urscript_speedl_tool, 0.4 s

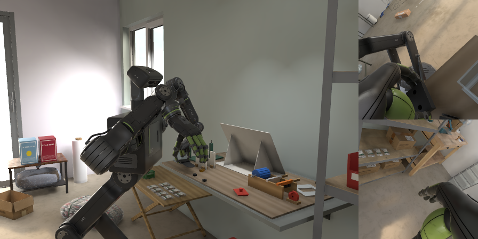R 35 261 988, 0 100 0, 84 0 -54, 96, tips 15 -12 123, 21 106 124, 4 106 125, -13 107 122, -28 104 102. L 25 509 1828, 7 100 -1, 91 -6 41, 50, tips 15 -15 124, 23 -80 125, 7 -79 125, -10 -42 57, -22 -42 51. Base. Camera 571, 0 14 99, 100 0 0

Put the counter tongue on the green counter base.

speedl(in_tool([-0.001, 0.000, 0.000, 0.00, 0.00, 0.00]), a=5) # right
rq_move(0) # right
set_thumb([0.000, 0.000, 0.000]) # right
set_index([0.000, 0.000, 0.000]) # right
set_middle([0.000, 0.000, 0.000]) # right
set_ring([0.000, 0.000, 0.000]) # right
set_little([0.000, 0.000, 0.000]) # right
speedl(in_tool([0.019, 0.148, -0.162, 0.01, -0.01, 0.26]), a=5) # left
rq_move(162) # left
set_thumb([0.000, 0.000, 0.000]) # left
set_index([0.000, 0.000, 0.000]) # left
set_middle([0.000, 0.000, 0.000]) # left
set_ring([0.000, 0.000, 0.000]) # left
set_little([0.000, 0.000, 0.000]) # left
set_base([0.000, 0.000, 0.000])
